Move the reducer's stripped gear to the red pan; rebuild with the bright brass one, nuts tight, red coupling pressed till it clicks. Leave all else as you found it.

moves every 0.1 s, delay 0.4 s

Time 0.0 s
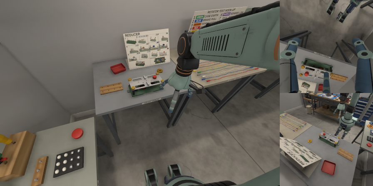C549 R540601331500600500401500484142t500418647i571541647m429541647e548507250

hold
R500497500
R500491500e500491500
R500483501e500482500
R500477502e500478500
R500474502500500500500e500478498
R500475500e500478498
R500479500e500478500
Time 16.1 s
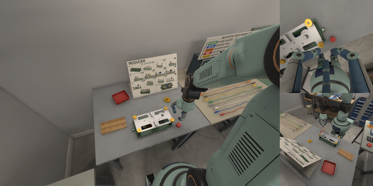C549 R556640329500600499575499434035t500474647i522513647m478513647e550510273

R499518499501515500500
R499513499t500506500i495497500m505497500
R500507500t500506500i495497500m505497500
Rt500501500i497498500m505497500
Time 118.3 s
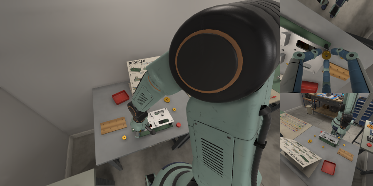C549 R498657312500600499402500481030t500477646i520511646m480512646e525517282

R500500500500558499500
R500500500500558500500
R500500500500558500500
R500500500500559499500
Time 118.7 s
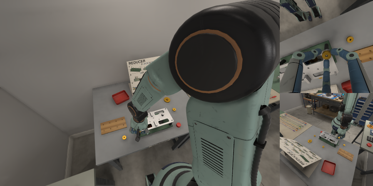C549 R498657312501600499424501565030t500477646i520511646m480512646e525517282

R500500500500559499500
R500500500501559499500
R500500500501558500500
R500500499500558500500
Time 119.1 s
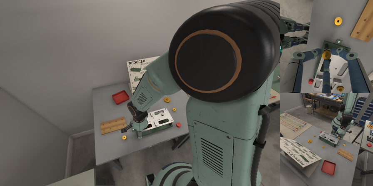C549 R498657312501600498503502600030t500477646i520511646m480512646e525517282

R500500500500558500500
R500500500500558499500
R500500500500559499500t500504500i496498500m503498500
R500500500500559499500
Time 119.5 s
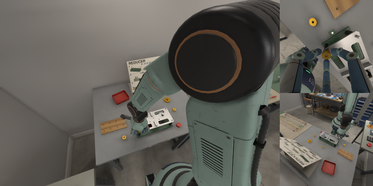C549 R498657312500600499580500560030t500477646i520511646m480512646e525517282

R500500500500549500500m503498500
R500500500501527500500t500504500m503498500
Ri500501500m503498500
Rt500499500i499500500m499500500
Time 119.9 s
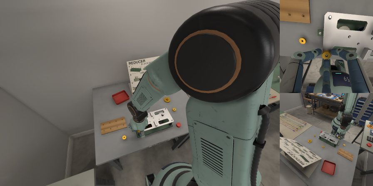C549 R498657312501600498597499476027t500478646i518510646m481511646e525517282

Rt500503498i493497497m505497497
R500500500500490500500t500508496i487492493m511493494
R500500500499468500500t500511495i485491492m514492493
R500500500499449500500t500508497i489493495m510495496
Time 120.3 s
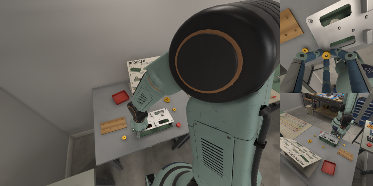C549 R498657312500600499583499444023t500481647i518510647m484510647e525517282

R500500500500442501500i489493494m510495495
R500499499500441501500t500510496i488492494m512494494
R500499499500442501500t500511495i486490492m514492493
R500500500500441500500i485490491m514492492
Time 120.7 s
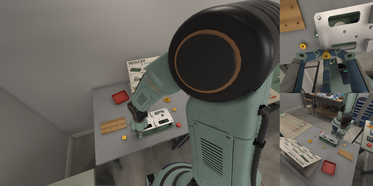C549 R498657312501600498596499473020t500482646i516509646m485509646e525517282

R500500500500441500500
R500499499499441500500
R500500499499441501500
R500500499500442501500
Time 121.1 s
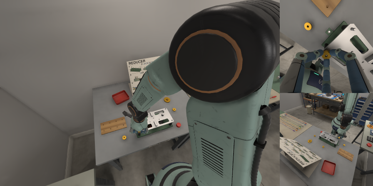C549 R498657312500600499581500558019t500482646i516509646m485509646e525517282

R500499499500441500500
R500500499500442500500
R501500499499442501500t500511495i486489492
R501499500499441500500
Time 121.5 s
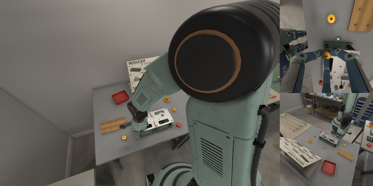C549 R498657312500600499505501600019t500482646i515509646m485509646e525517282

R500500500500441500500
R500500499500442501500
R501499499500442501500
R501500500500441500500
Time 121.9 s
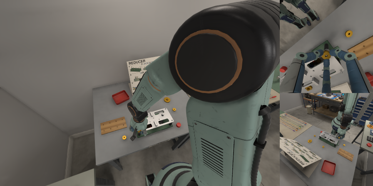C549 R498657312500600499425501567019t500482646i516509646m485509646e525517282

R501500500500441500500
R500499500500442500500
R500500500500441500500
R501500500500441501500
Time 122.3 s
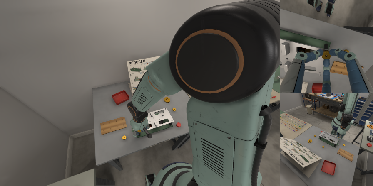C549 R498657312500600499401500484019t500482646i516509646m485509645e525517282

R501499500500441501500
R500500500500442500500t500507497i492493495m508495496
R500500500500442500500t500501499i499499499m502499499
R500499500500459500500t500498500i502501500m499501500
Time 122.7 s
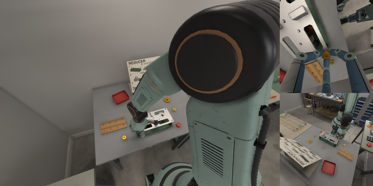C549 R498657312500600499451499413019t500482646i516509646m485509645e525517282

R500500500500506500500t500497500i503502500m497502500
R500500500500543500500i502501500
R500500500500557500500
R500500500500559500500
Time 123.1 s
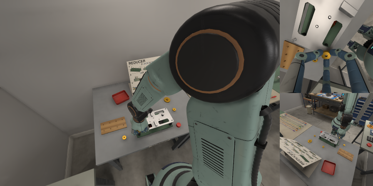C549 R498657312500600499534499406021t500481646i516509646m484509646e525517282

R500500500500558499500
R500500500500559499500t500499500i501501500m499500500
R500500500500559500500
R500500500500558500500i501501500
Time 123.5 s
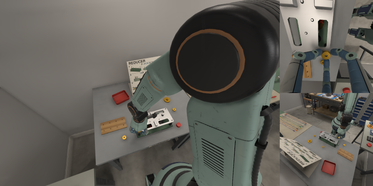C549 R498657312500600499474499403027t500479646i518510646m482511646e525517282

R500500500500558499500t500499501m499501501
R500500500500559499500
R500500500500559500500i501500500
R500500500500559500500
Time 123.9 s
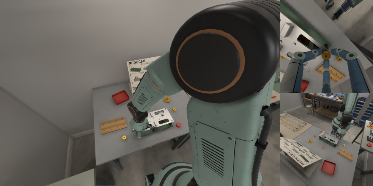C549 R498656312500600499409500460028t500478646i519511646m481511646e525517282

R500500500500559499500
R500500500500558499500
R500500500500559500500
R500500500500559500500
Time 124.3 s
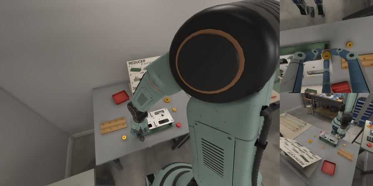C549 R498656312500600499411501546030t500477647i520511646m480512647e525517282

R500500500500558499500
R500500500500559499500
R500500500501558500500
R500500500501559500500
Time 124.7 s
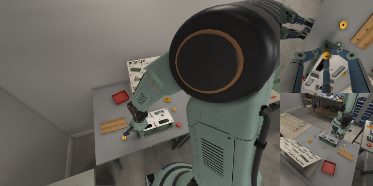C549 R498656312501600499480502598030t500477647i520511646m480512647e525517282

R500500500500558499500
R500500500500558499500
R500500500500559500500
R500500500500558500500t500506500i496498500m504497500
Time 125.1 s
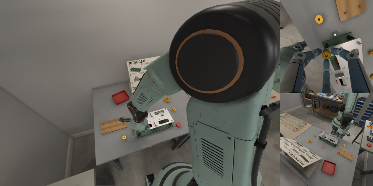C549 R498656312500600499565501576030t500477647i520511646m480512647e525517282

R500500500500558499500
R500500500500549499500t500506500m504497500
R500500500500526500500t500500499i496498500m505497500
Rt500503499i498499499m502498499
